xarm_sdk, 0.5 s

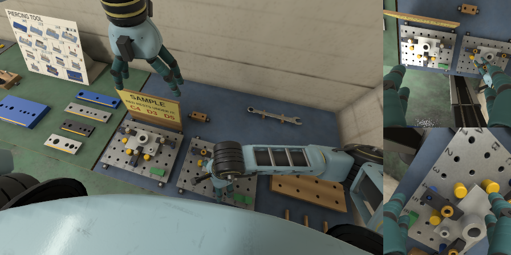R 239 -57 90, 0 0 -100, 86 51 0, 112, tips 19 -66 131, 19 66 131, -19 66 131, -19 -66 131. L 362 143 396, 0 0 -100, 0 -100 0, 112, tips 19 66 131, 19 -66 131, -19 -66 131, -19 66 131. Base. Camera 118 10 653, 48 7 -87, 15 -99 0
right.set_servo_cartesian([238.7, -56.5, 89.6, 179.9, 0.1, 120.4])
right.set_gripper_position(850)
right.move_thumb(18.6, -66.1, 131.0)
right.move_index(18.6, 65.7, 130.9)
right.move_middle(-18.6, 66.2, 131.1)
right.move_ring(-18.6, -66.1, 131.1)
left.set_servo_cartesian([362.4, 143.0, 395.9, 179.9, 0.1, 0.1])
left.set_gripper_position(850)
left.move_thumb(18.6, 66.1, 131.0)
left.move_index(18.6, -66.1, 131.0)
left.move_middle(-18.6, -66.1, 131.0)
left.move_ring(-18.6, 66.1, 131.0)
base.move(0.0, 0.0, 0.0)

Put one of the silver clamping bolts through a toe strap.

right.set_servo_cartesian([268.3, -126.7, 103.9, 179.9, 0.0, 104.3])
right.set_gripper_position(560)
right.move_thumb(18.6, -43.3, 131.2)
right.move_index(18.6, 43.3, 131.4)
right.move_middle(-18.6, 45.5, 131.7)
right.move_ring(-18.6, -44.0, 131.5)
left.set_servo_cartesian([362.4, 143.0, 395.9, 180.0, 0.1, 0.1])
base.move(0.1, 0.2, 0.0)
